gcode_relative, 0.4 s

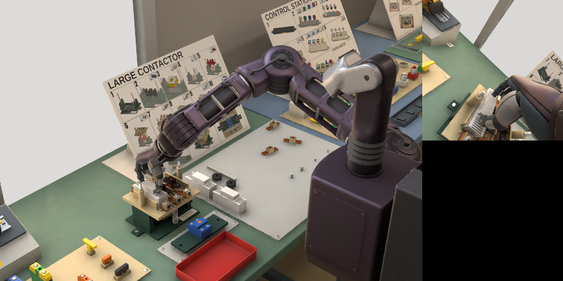R 539 85 111, 0 0 -100, 100 0 0, 24, tips 13 14 104, 13 65 105, 6 37 55, -8 34 50, -18 33 45. Base. Camera -394 896 979, 58 -63 -52, -74 -67 -1

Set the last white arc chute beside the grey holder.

G91 G1 X-0.3 Y-0.3 Z21.1 A0.0 B0.0 C0.0 S9.8
M100 (middle) 0.0 0.0 -1.5
M100 (ring) 0.1 0.9 -1.6
M100 (little) -0.3 1.0 -0.6
